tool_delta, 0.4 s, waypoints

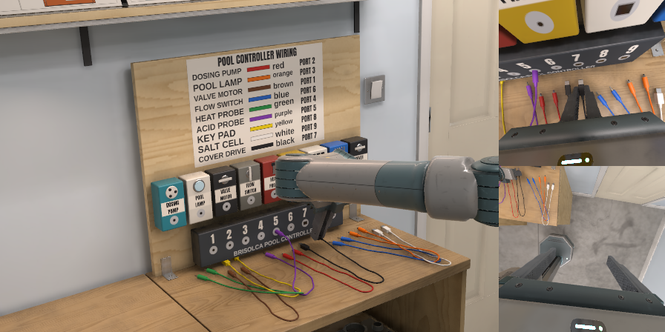R 766 224 1731, 0 100 0, 85 0 53, 128. L 160 742 1763, -23 90 36, 85 0 53, 14. Base. Camera 783, -2 29 96, 100 5 0

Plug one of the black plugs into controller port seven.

R500500500 L531502487500500500486 B500500500
